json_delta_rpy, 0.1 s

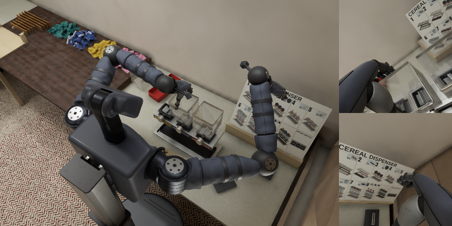R 588 -359 456, -3 -2 -100, 87 -50 -2, 96, tips 15 -19 119, 21 112 120, 4 113 121, -13 113 118, -28 110 98. L 462 -18 383, 4 2 -100, -100 4 -4, 96, tips 15 11 123, 21 -100 125, 4 -100 125, -13 -100 122, -28 -94 107. Base. Camera -247 -472 1337, 49 38 -78, 56 -83 -5

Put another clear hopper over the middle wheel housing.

{"left": {"position": {"x": 0.5, "y": 1.4, "z": -1.2}, "rotation": {"roll": -0.7, "pitch": 0.4, "yaw": 0.0}, "grip": 0.84}}
